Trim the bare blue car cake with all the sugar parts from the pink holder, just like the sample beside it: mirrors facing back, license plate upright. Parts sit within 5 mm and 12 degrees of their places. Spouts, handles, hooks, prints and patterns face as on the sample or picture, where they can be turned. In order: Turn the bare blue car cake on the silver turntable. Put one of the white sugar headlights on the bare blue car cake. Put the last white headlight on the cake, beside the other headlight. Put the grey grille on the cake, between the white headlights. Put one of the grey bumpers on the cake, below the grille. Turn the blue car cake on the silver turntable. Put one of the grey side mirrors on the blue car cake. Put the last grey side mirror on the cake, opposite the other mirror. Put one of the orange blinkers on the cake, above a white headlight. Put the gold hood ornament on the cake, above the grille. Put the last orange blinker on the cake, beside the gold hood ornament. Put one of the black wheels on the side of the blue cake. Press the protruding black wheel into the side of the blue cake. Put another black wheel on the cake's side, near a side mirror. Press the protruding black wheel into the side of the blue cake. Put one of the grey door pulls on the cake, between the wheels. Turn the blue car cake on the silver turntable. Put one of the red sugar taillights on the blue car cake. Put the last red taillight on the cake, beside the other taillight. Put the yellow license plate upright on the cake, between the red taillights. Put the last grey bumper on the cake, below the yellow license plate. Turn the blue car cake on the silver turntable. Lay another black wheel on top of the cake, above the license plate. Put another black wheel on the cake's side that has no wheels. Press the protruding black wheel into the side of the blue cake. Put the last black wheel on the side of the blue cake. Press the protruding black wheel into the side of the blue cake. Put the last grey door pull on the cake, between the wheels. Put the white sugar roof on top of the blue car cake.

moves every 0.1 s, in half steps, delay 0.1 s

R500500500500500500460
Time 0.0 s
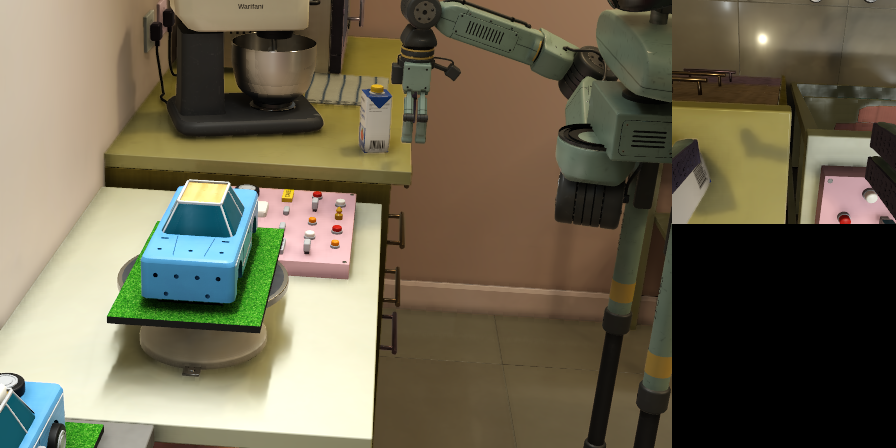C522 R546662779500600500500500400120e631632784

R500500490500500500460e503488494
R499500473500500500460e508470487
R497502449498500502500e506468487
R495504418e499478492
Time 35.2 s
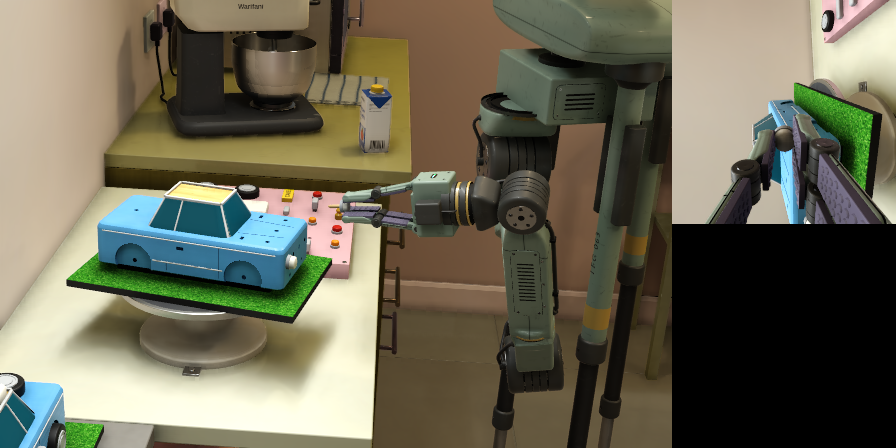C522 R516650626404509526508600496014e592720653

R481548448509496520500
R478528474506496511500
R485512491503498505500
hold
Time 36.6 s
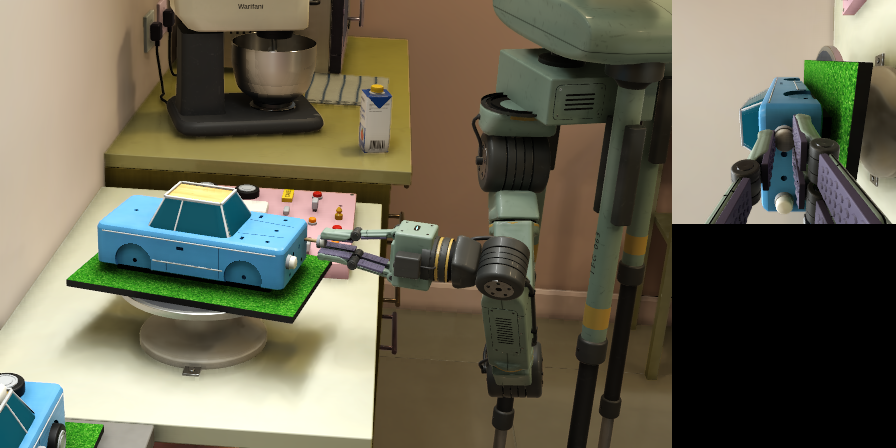C522 R508656622403500525500600500014e587726660

R479506502
R477506504
R477506504
R479506504
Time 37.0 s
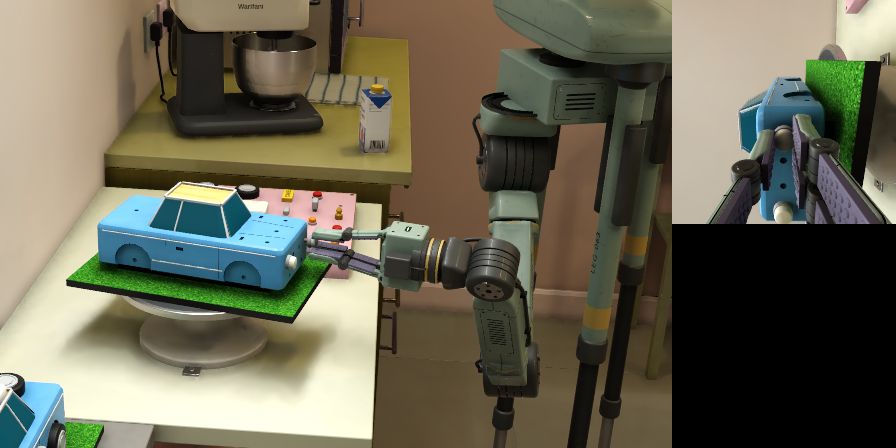C522 R505656622403499525499600500014e586726660

R483506503
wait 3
R486508501
R484510501
R482512501
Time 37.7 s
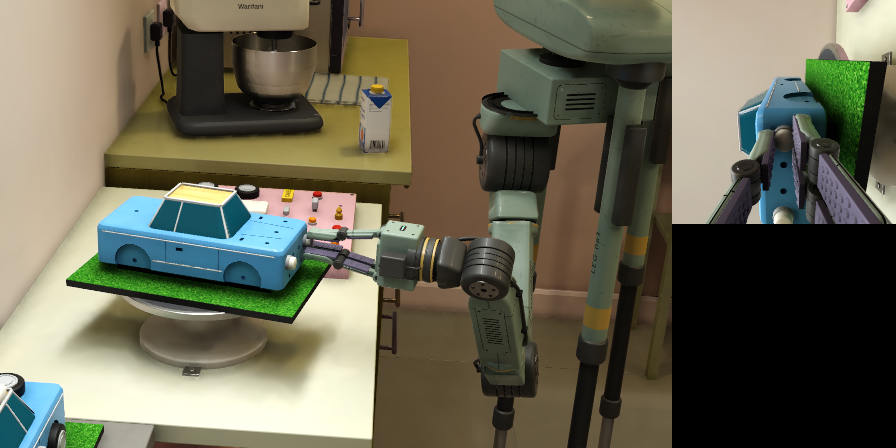C522 R504656622403499525499600500014e586726660

hold
R480514500
hold
hold
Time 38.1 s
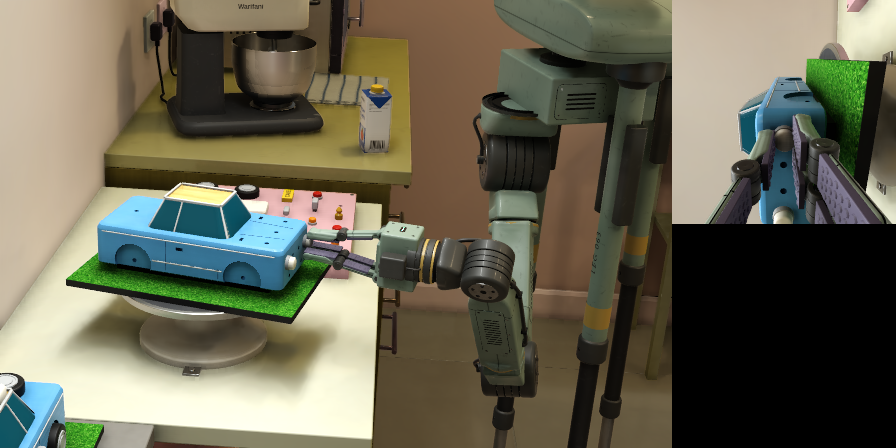C522 R504656622403498525498600500014e585726661

R489504502e505496495
R496496501501500496510
R498496502500500498508
R498496502
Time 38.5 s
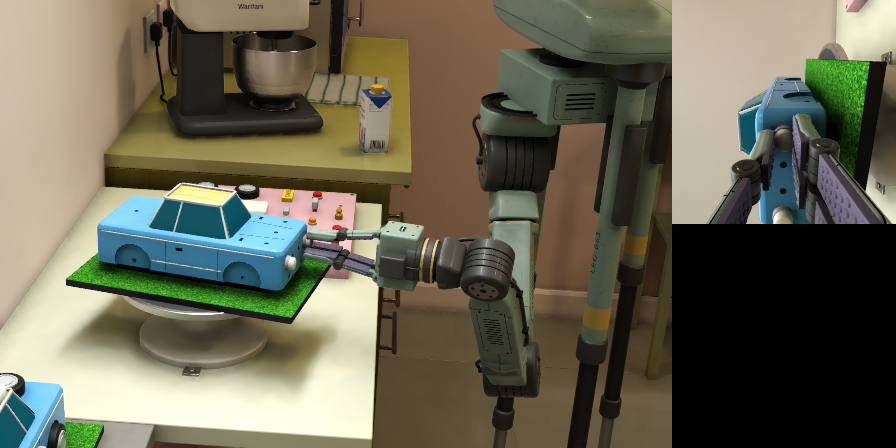C522 R504656622403500526500600500016e586726659

hold
R504500499
R515500497500500498500
R529500497499500496519
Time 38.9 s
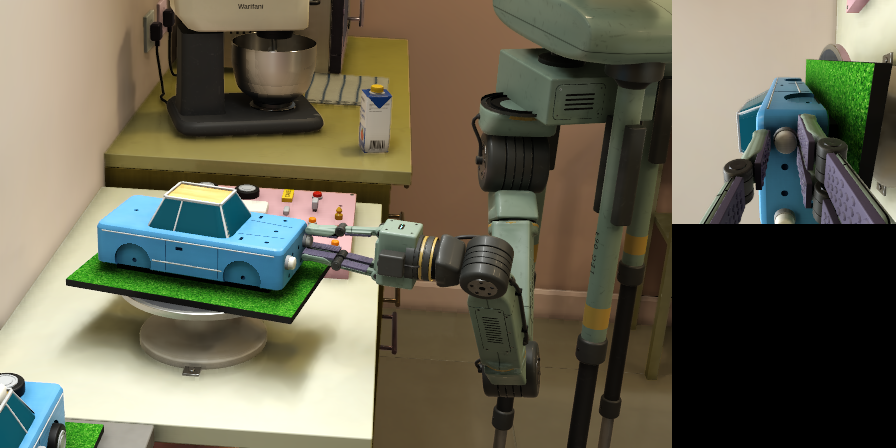C522 R505656622403500525500600500022e587725659

R543504510497498485500
R548508529495498473500
R538508550494496466500
R522506567494496464500
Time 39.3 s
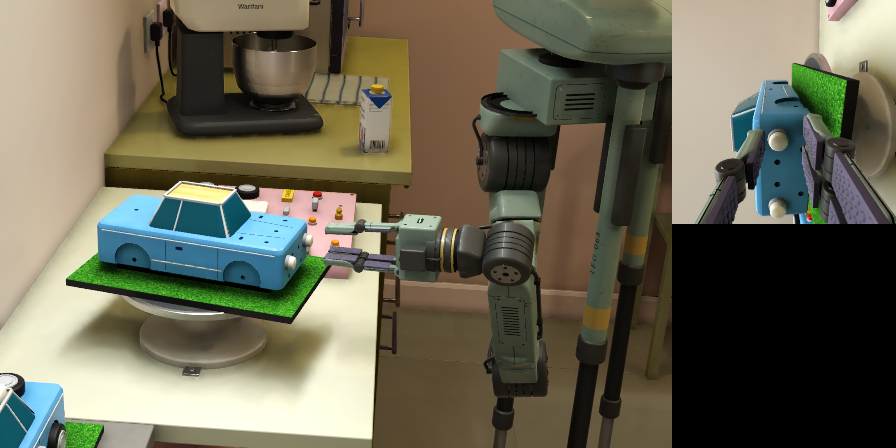C522 R514657628404518523518598497041e591723657

R506504576495498462500e514472466
R496502577495498462500e508460455
R488500577494498464500e506448448
R482498576494498464500e518430436
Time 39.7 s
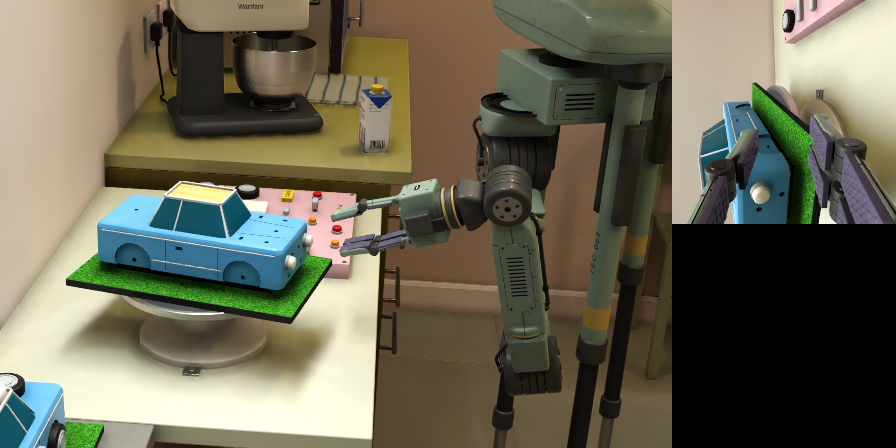C522 R514657643411541519541591495041e594715648

R478498573494496464500e526408427
R477500571494496464500e524388425
R472500572494498464500e512368425
R469500571494498464500e495352430
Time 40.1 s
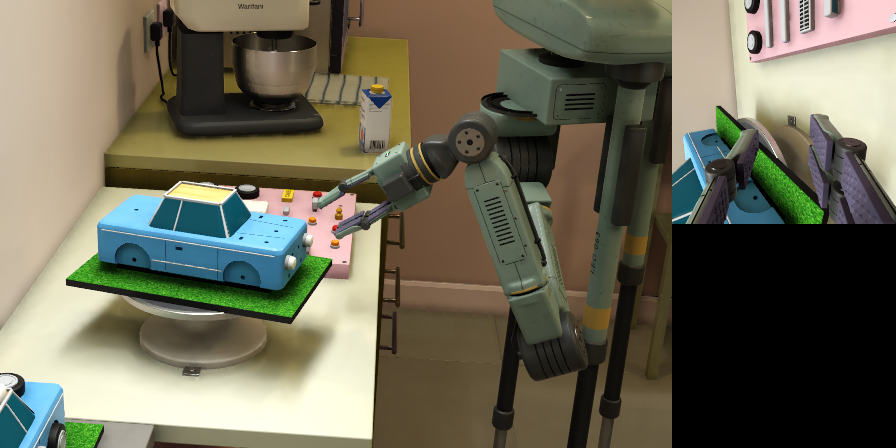C522 R509657659426565514565576493041e598691632

R465502569496496465500e467354445
R461504568496496465500e448348460
R459506566496498465500e425364478
R458510563496498465500e404388492
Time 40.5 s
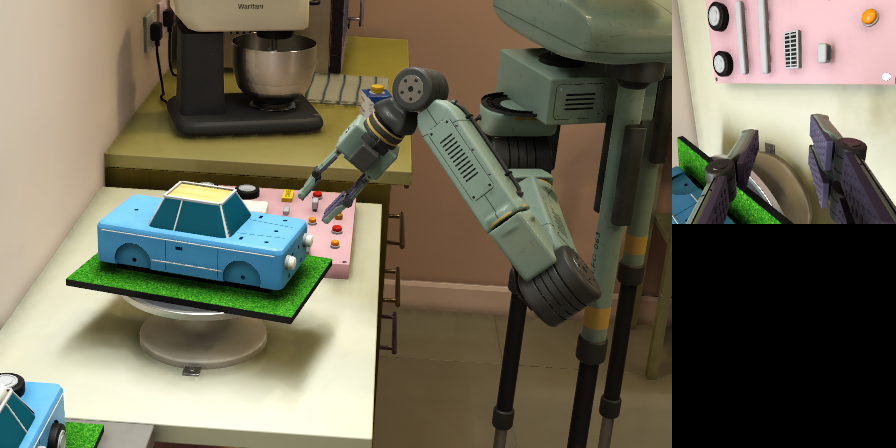C522 R500659676449586509586551493041e587658622

R456516561494498466500e409386508
R455524557494496466500e411398518
R458534549496496467500e405432527
R462548542496498467500e405464531
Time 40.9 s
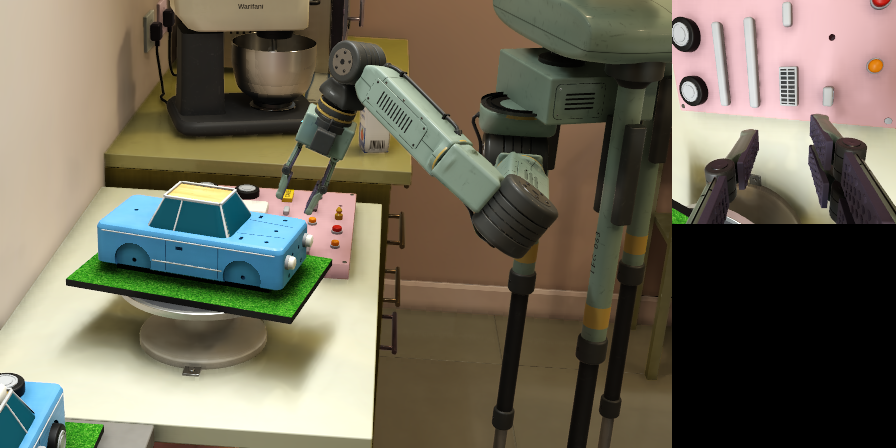C522 R491664688474597504596526494041e566638626

R470560529494498464500e421470530
R480568519494496466500e442468528
R490564508496496477500e466482518
R498556502498498489500e485506505
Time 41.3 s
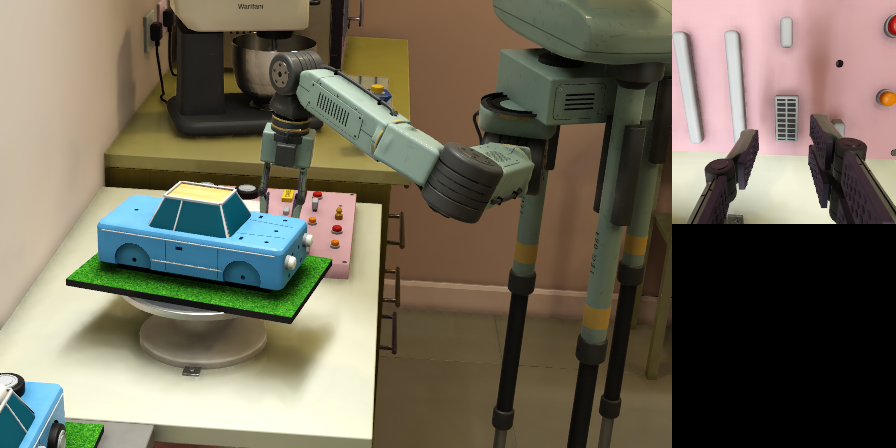C522 R486677693497600500600503495041e552632632

R500542500501500496500e494516499
R500530500
R500516500
hold
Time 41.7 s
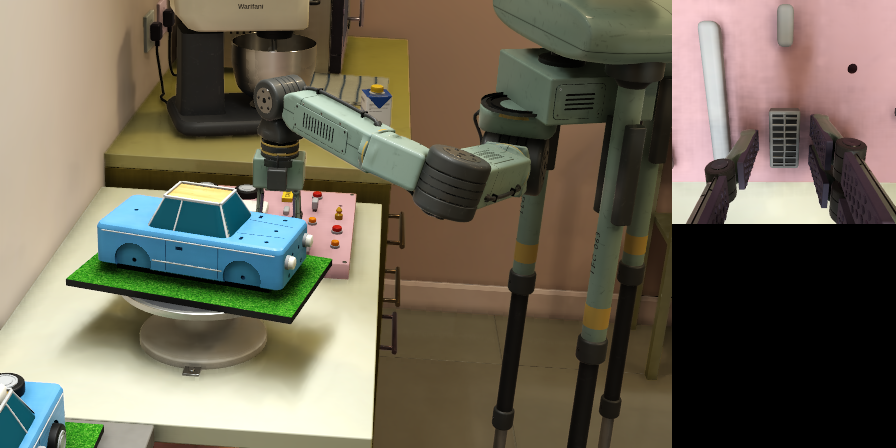C522 R486685693500600500600500496041e551635631

hold
hold
R500500500500500500460
hold
hold
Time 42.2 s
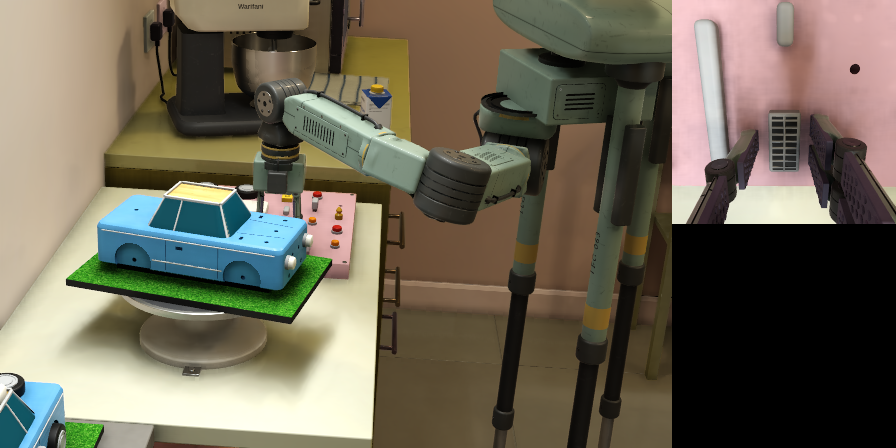C522 R486685693500600500600500496038e551635631

hold
hold
hold
hold
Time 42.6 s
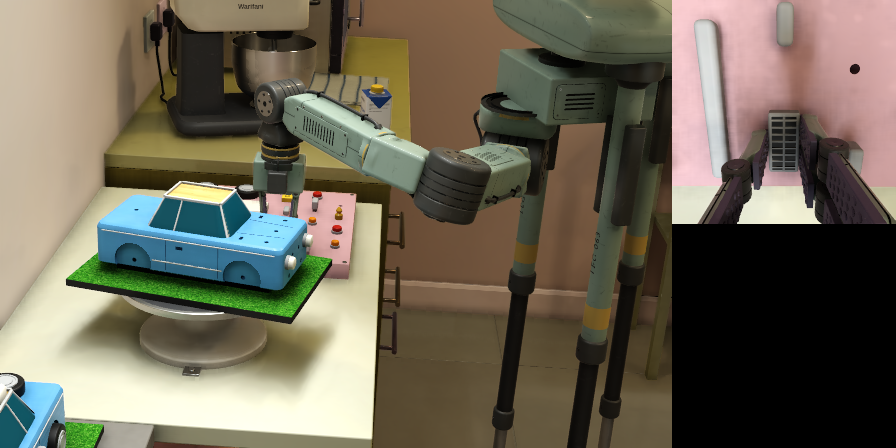C522 R486685693500600500600500496023e551635631

hold
R500490500
R500476500
R500460500499500504500
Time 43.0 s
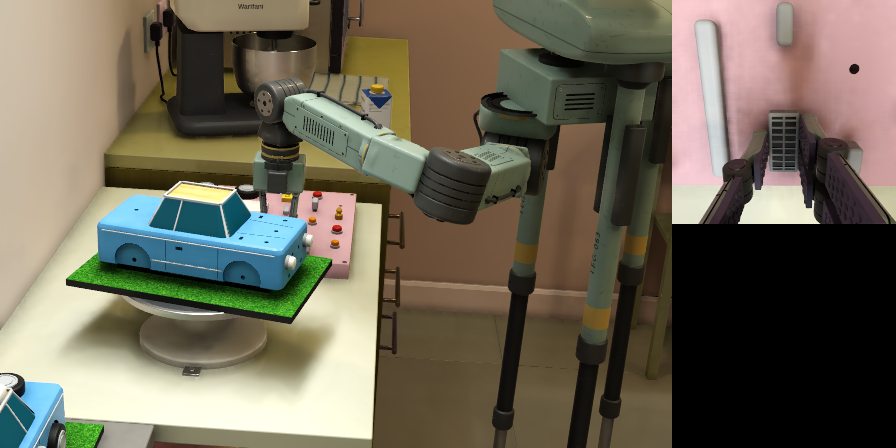C522 R486683693500600500600500496023e551634631

R500446500502502511500
R508434491504502521500
R518428477505504529500
R529432463506504536500e597508469
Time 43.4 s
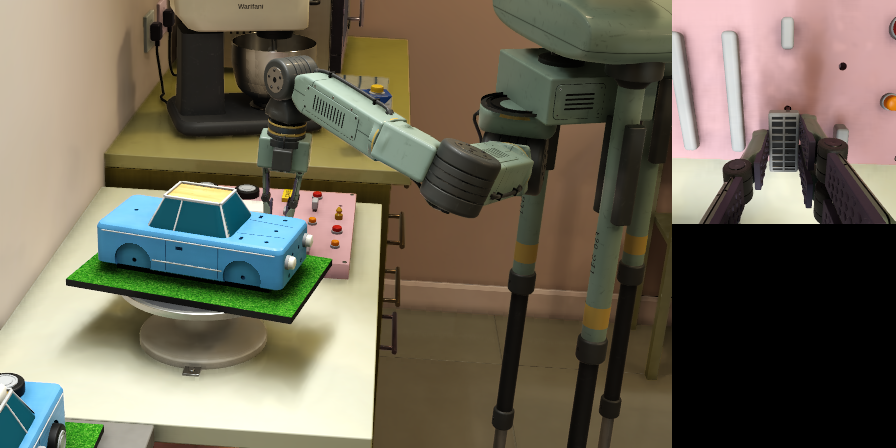C522 R487671691488599502599512495022e560631629

R538444448507504538500e618530467
R544460437507504538500
R545474431508504536500
R542484426506504536500
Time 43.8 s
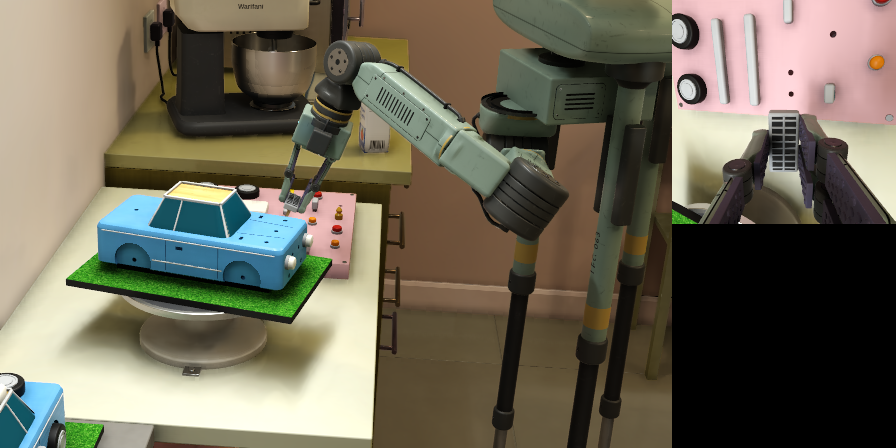C522 R496660680460591507591540493022e587643623

R543490422505504538500
R540494424506504536500e614618523
R539496420506504536500
R535498421506504536500
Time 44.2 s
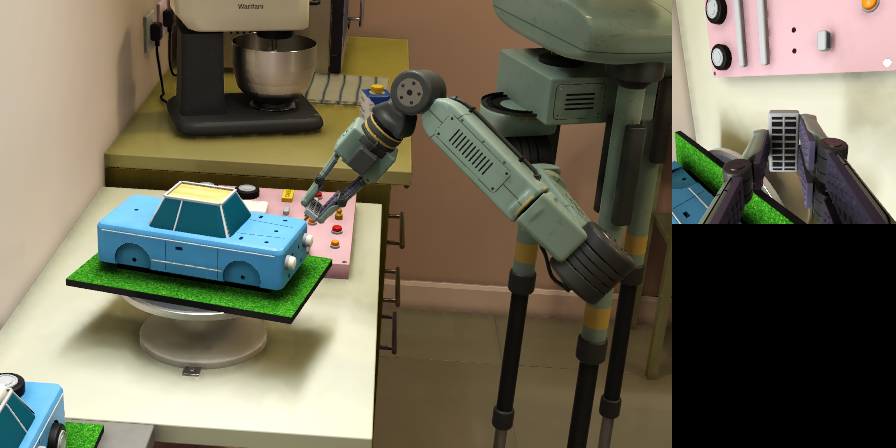C522 R506658660434574513573567492022e612670628

R533500419505504538500
R532500416505504538500e541616565
R528500416506504536500e523600561
R524500415506504536500e506588556
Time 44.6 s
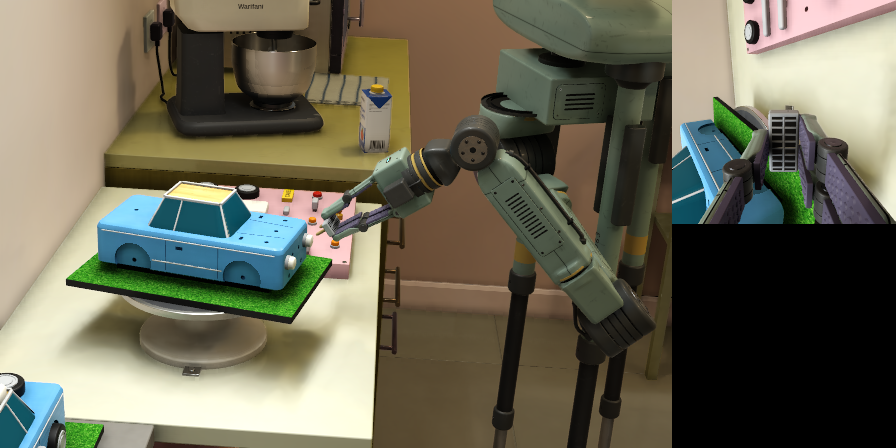C522 R513657645418554518554584493022e621696641

R518500412507504538500e493578551
R512500411505504538500e481562539
R504498411505502538500e473548527
R491496417506502536500
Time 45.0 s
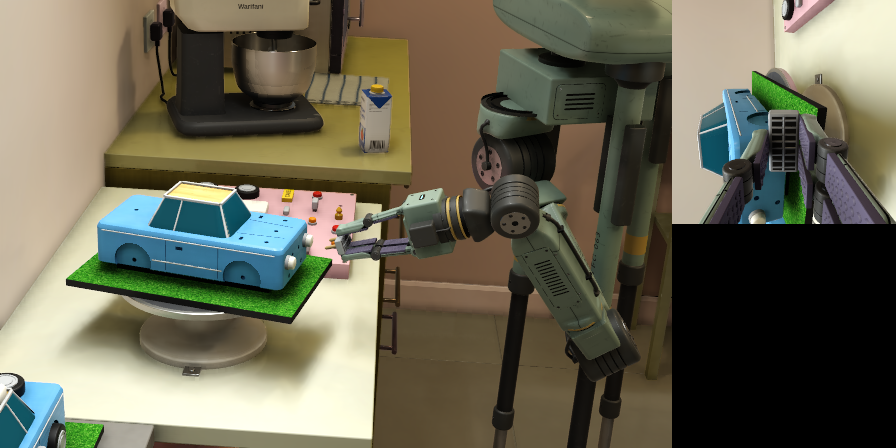C522 R517657625407527523527596496022e617710650

R475494424506502536500
R467492445505502529500
R467494471502502521500
R475496493502500513500
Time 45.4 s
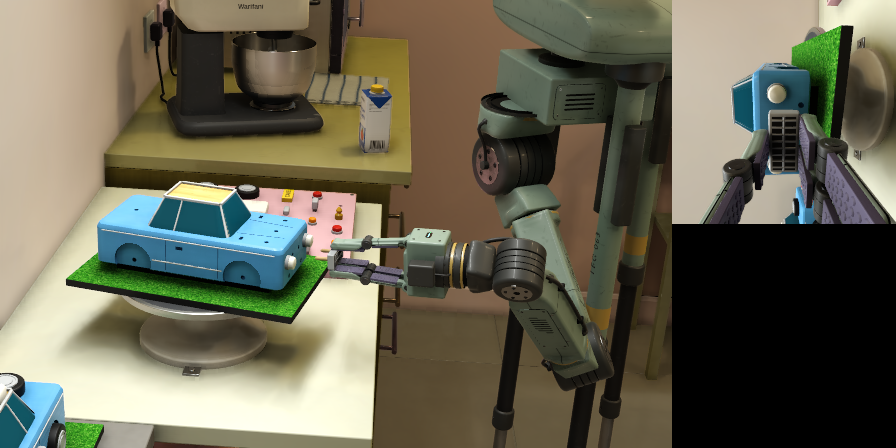C522 R512656610403504526504600500022e609714650

R488498500
hold
hold
hold
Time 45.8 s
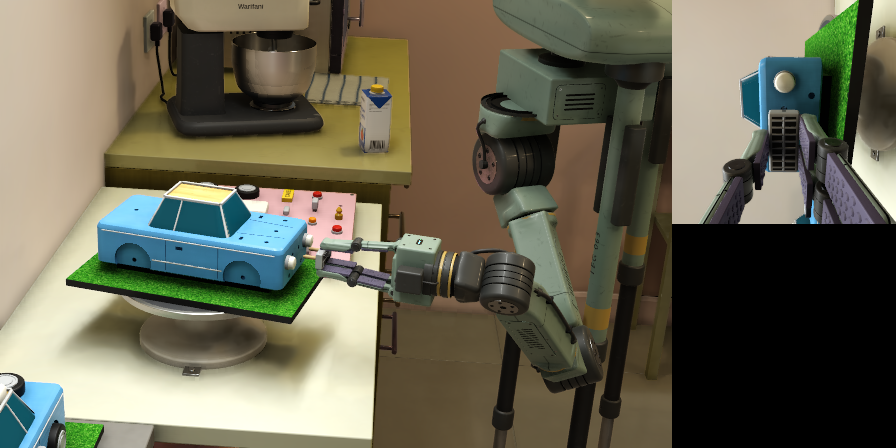C522 R509656610403500525500600500022e607715651

hold
R489498504
R480498507500502500500
R478500508
R481502505
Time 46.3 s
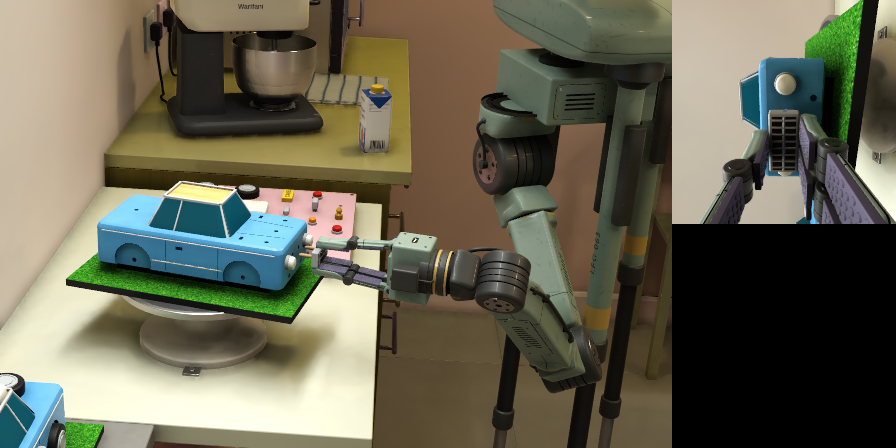C522 R507656611404500526500600500022e606715650

R483504505
R483506505
R480506507e498498498
R478506508
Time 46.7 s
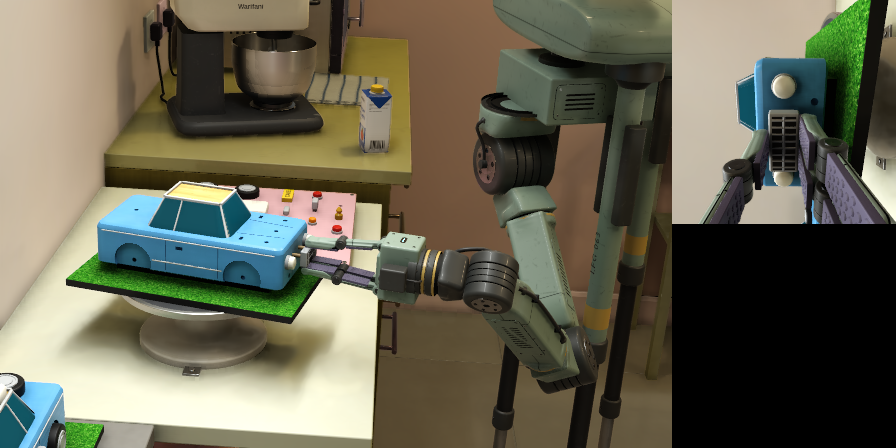C522 R503656612403499526499600500022e605715650

R479506506
R479506506
R485504505
hold
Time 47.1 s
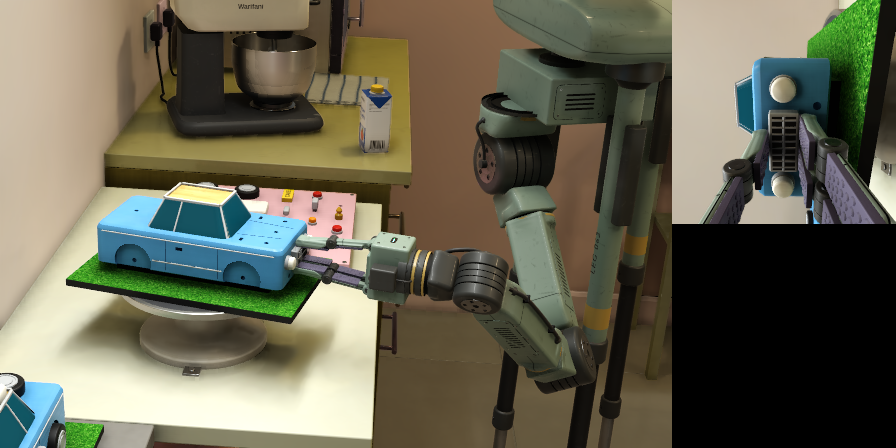C522 R501656612403499526499600500022e604715649

hold
R487506506
R485508505
R485510505
R482512507
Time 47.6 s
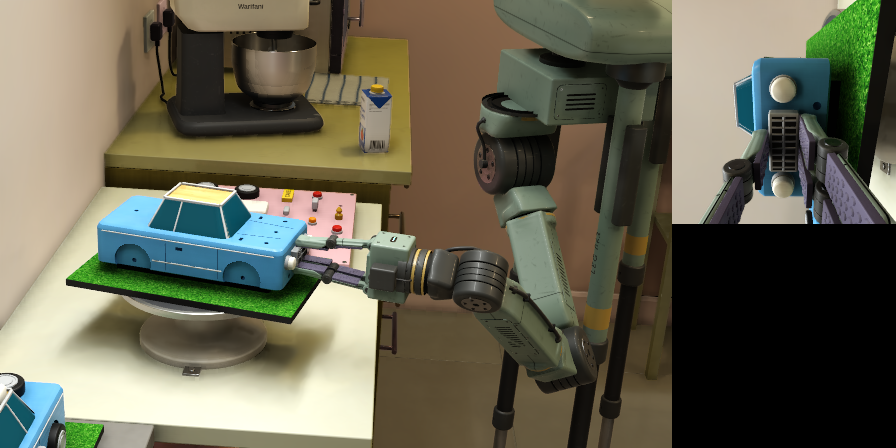C522 R501656612403499526499600500022e604715650

R480512507
R480514507
hold
hold
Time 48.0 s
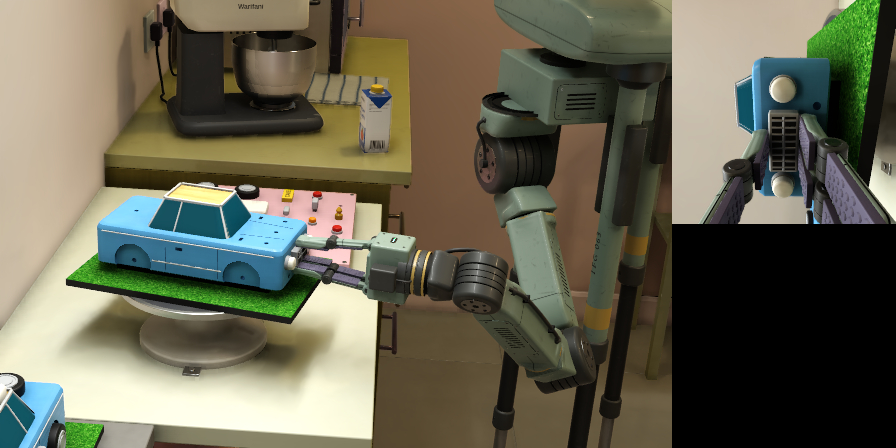C522 R501656612403498526498600500023e604715650

R489504504
R495496503499500496510
R498494502498500498508
hold
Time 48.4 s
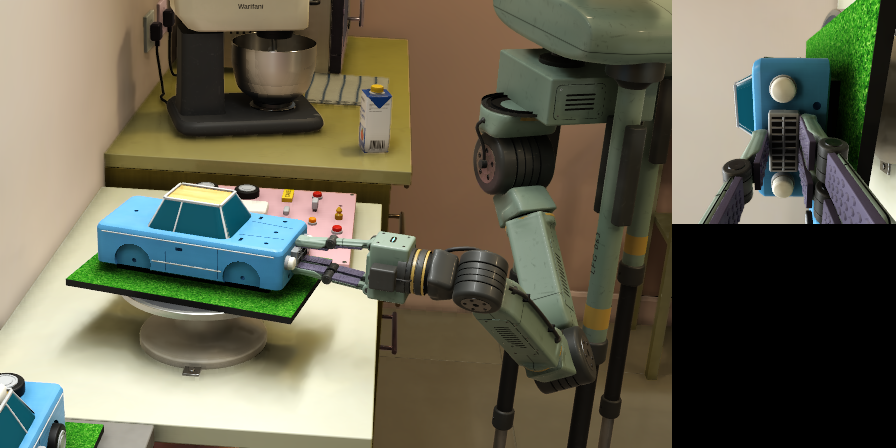C522 R500656613403500526500600500027e604714649

hold
R500502500
R513502496500500498500
R529498497501500496500
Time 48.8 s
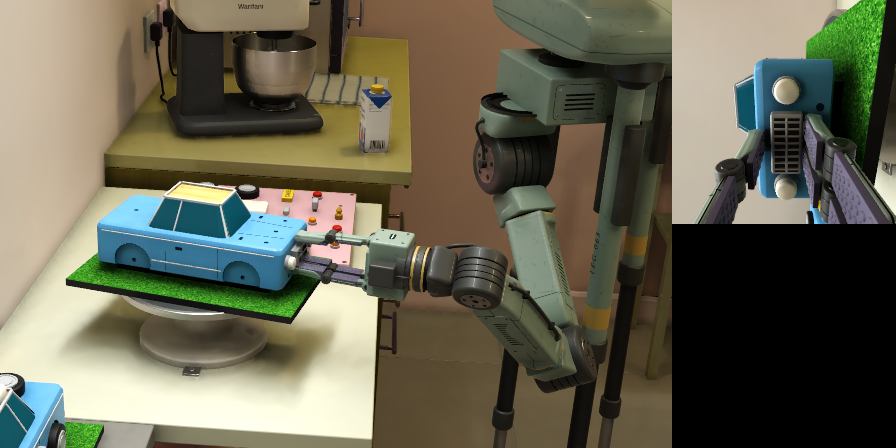C522 R500656613403500526500600500031e604714649

R548492513499498486500
R556492537495498473500e554472494
R541494563494496466500e555464490
R517498584494496464500e544462484
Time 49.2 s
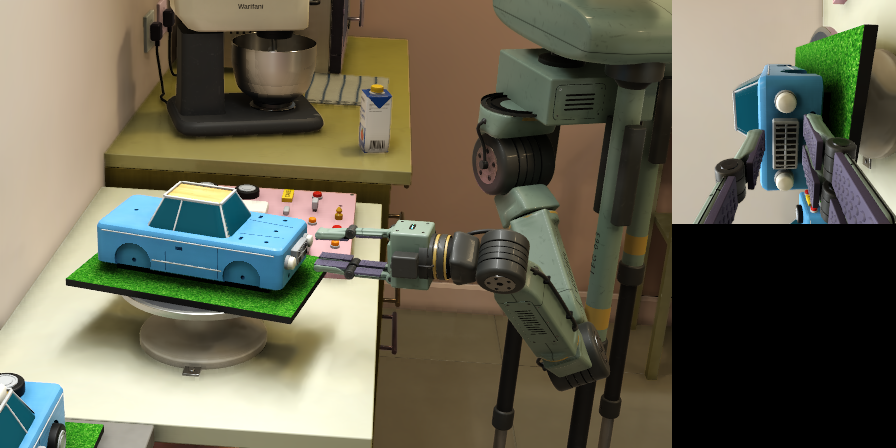C522 R511654617404514524514599498031e614710648

R493504594495498462500e527454473
R477508589495498462500e513440462
R468510586492496464500e500430453
R462512586492496464500e486418445
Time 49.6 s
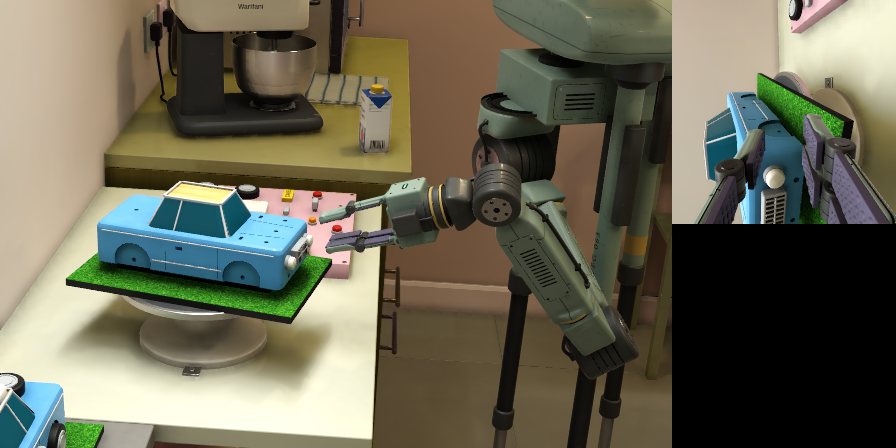C522 R507656640413545519545589494031e618697641

R456514581494498464500e468410441
R453514581494498464500e450396440
R451516578494496464500e431390445
R449516578494496464500e415386452
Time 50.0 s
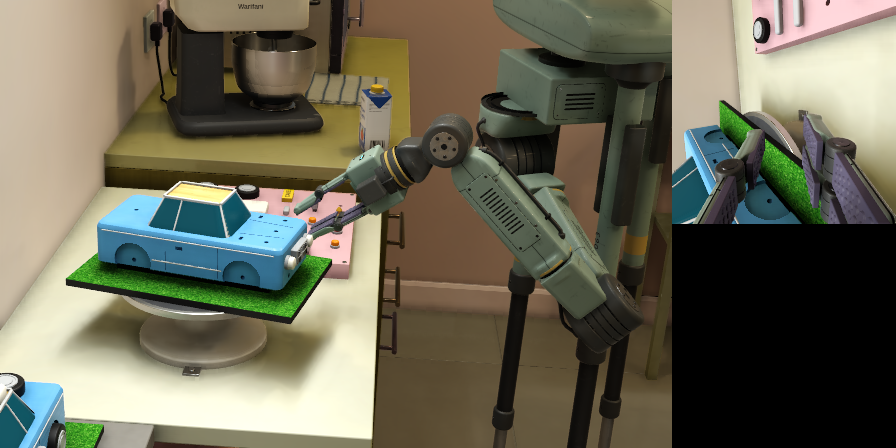C522 R497659658428568514568573492031e607675628

R448518574496496465500
R446518571496496465500
R444518573494496464500
R442520573492496464500
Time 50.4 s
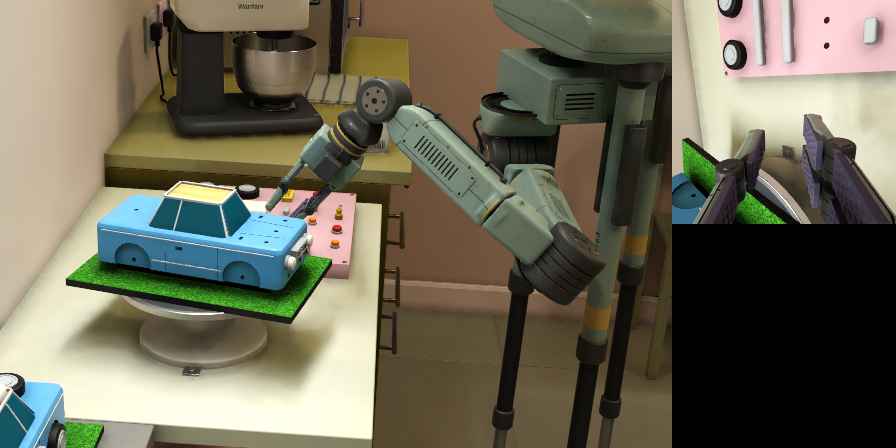C522 R486663672446584510584554492031e582652622

R443522569494496464500e369422525
R443522569494496464500e369432539
R443522567494496466500e372444552
R441526566494496466500e375460562
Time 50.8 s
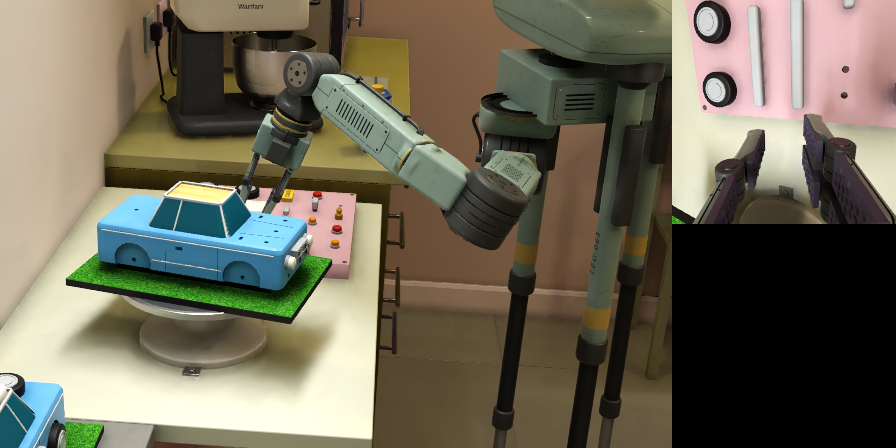C522 R473667687472596505596529493031e553637630

R444532563494496466500e384476568
R446538559494496468500e393488572
R464546538496498477500e430506550
R485552517498498487500e467518522
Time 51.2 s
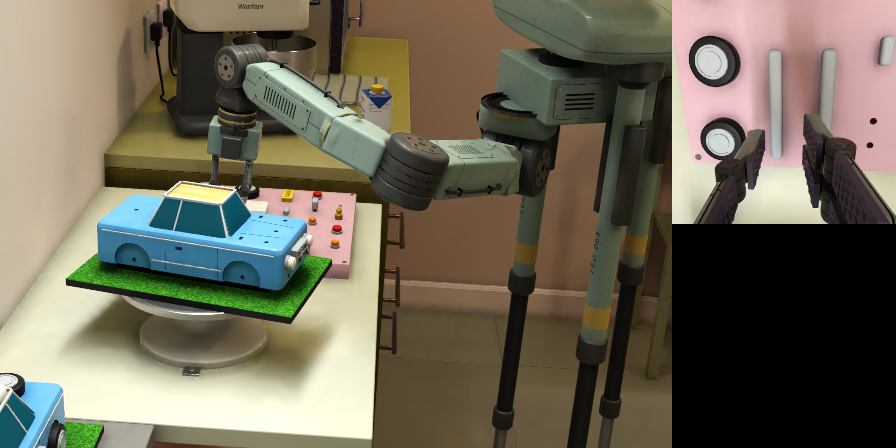C522 R461675700496600500600504495031e530634644

R497544504e491520502
R500530500e501512496
R500516500e503510494
Re500506498
